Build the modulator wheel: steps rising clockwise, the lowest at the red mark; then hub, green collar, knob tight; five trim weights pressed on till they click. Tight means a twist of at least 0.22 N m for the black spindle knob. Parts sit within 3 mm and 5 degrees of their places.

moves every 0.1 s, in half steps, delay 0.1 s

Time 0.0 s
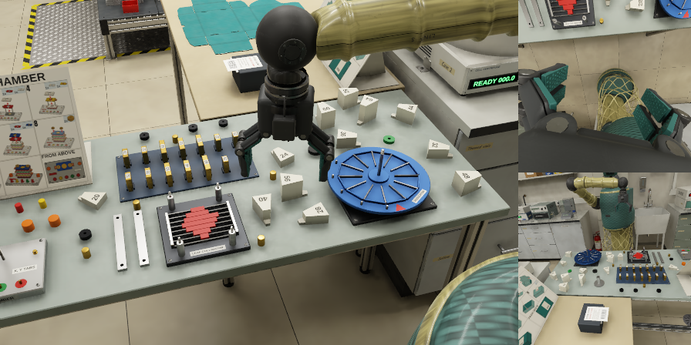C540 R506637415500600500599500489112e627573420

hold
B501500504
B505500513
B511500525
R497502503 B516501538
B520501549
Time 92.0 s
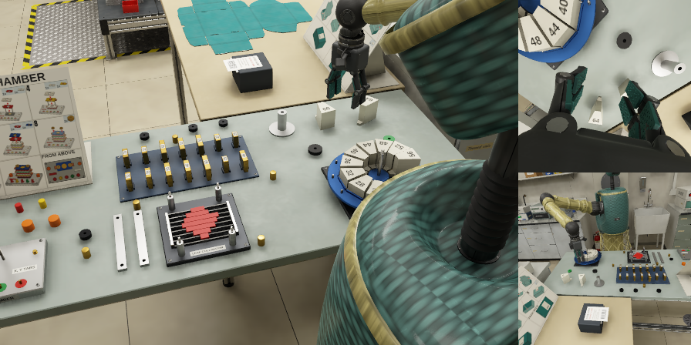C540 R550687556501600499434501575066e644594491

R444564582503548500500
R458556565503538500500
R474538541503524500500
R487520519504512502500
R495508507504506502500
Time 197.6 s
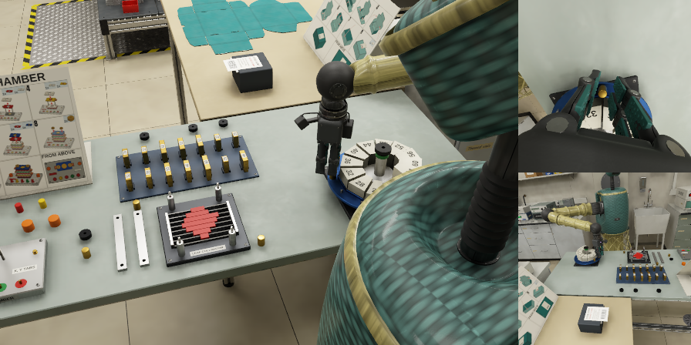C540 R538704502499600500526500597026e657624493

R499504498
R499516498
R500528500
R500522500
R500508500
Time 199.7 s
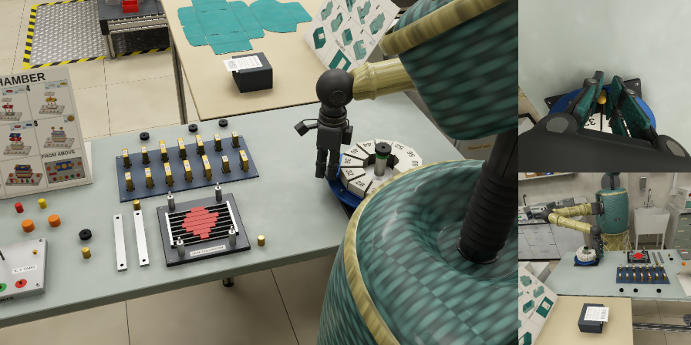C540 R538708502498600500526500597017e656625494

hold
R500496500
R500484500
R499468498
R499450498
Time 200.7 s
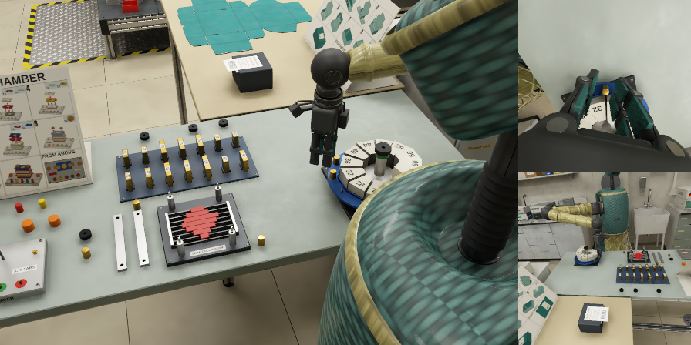C540 R532695500499600501535500594030e652619495

R395500461500548500500
R391498459498550501500e386490529
R391500459498550501500
R391500459500552500500
R390500457500552500500
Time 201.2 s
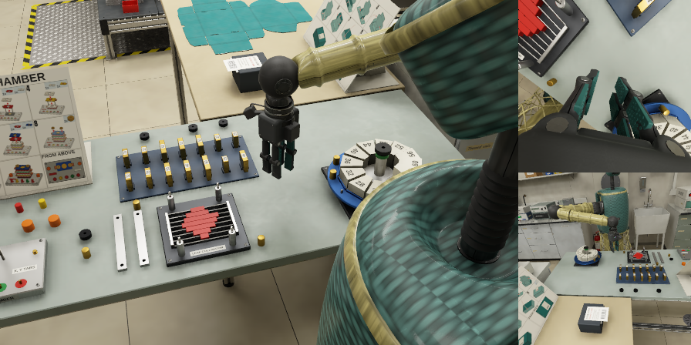C540 R501694488500600500576500565030e615613504

R388498459501550502500e383492505
R390500460501550502500
R391500459500550503500
R391500459500550503500
R391498459500552500500
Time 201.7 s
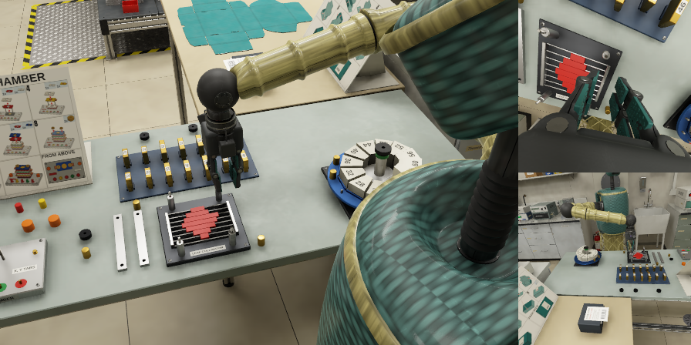C540 R470694476500600500598500522030e582611503

R390500460500552500500
R390500460501550502500e392502472
R390500460501550502500
R391500459501550502500
R390500460501552502500
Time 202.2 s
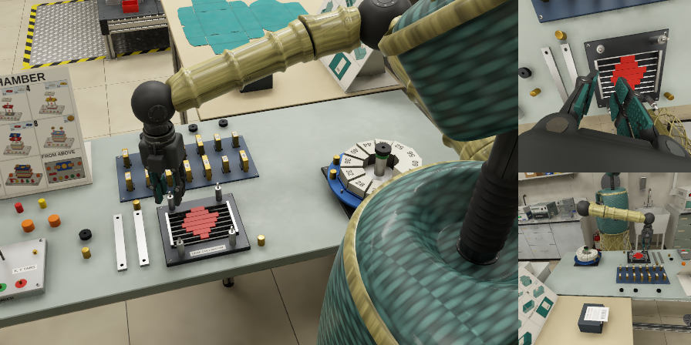C540 R443694466501600500598499478030e556610496

R391510462501550502500
R391528462501550502500
R398544464501548502500
R406556467503544503500
R428552475501534504500
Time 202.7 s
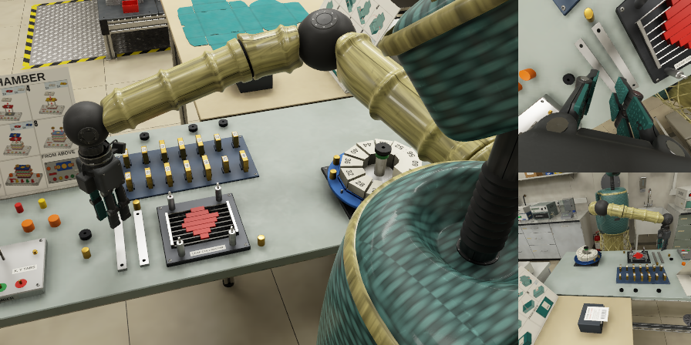C540 R413700454502600499576499435030e527615481

R454536484500522503500
R478518495501512502500
R492508499
hold
hold
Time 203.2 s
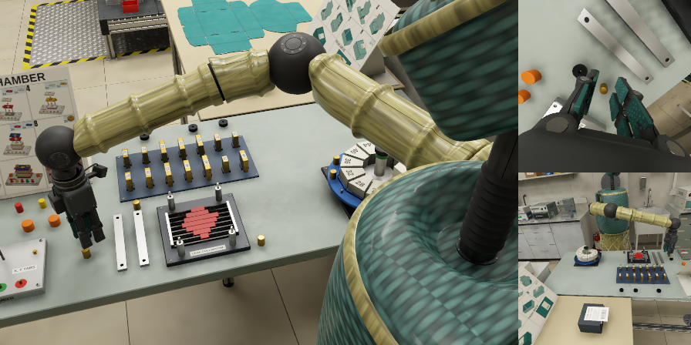C540 R401708450501600500562499422030e515621474

R500500500
hold
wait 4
R501500502
hold
hold
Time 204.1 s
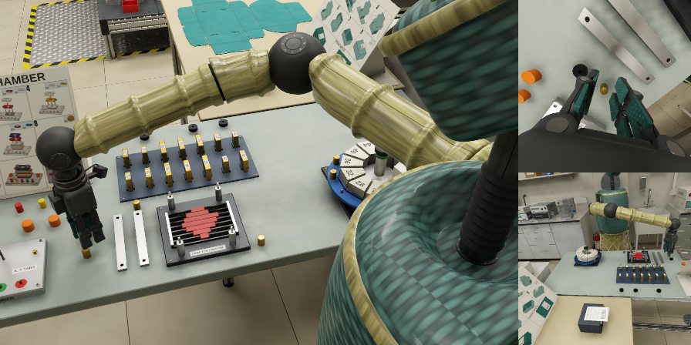C540 R401709450500600500563500422030e515621474

hold
R502514496
R502528493
R500536494
R500536497
R500526497
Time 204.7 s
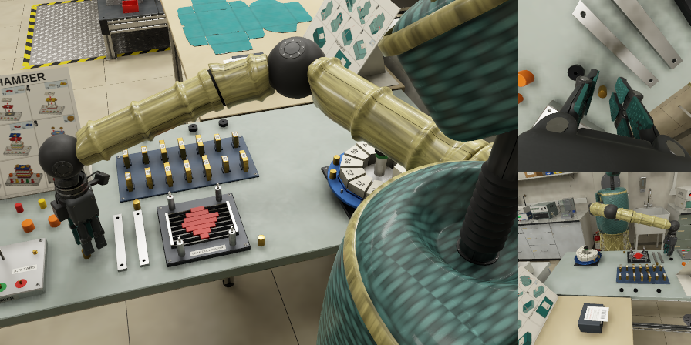C540 R401714449500600500563500422030e515624474

R502512499
hold
R500500500
R499500498500500500477
hold
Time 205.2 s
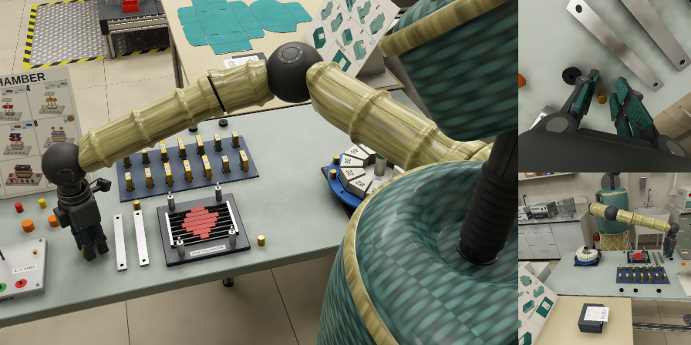C540 R402717449500600500563500422030e514626474

hold
hold
hold
hold
R500490500
R503476500
